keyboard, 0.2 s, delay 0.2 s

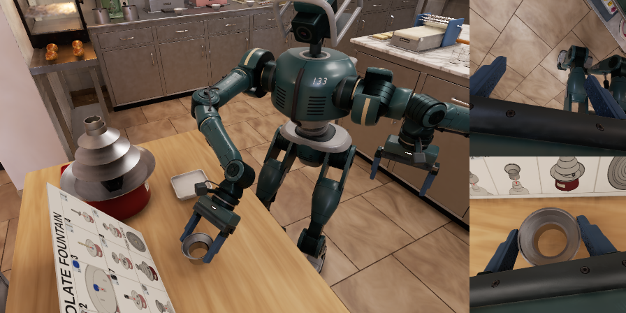R -109 599 458, -53 65 -55, -71 1 70, 79. L 416 517 592, 0 100 0, -83 0 56, 110. Base. Camera 668, -1 58 81, 100 2 0

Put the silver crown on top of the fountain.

R> a25 r34 w20 x3
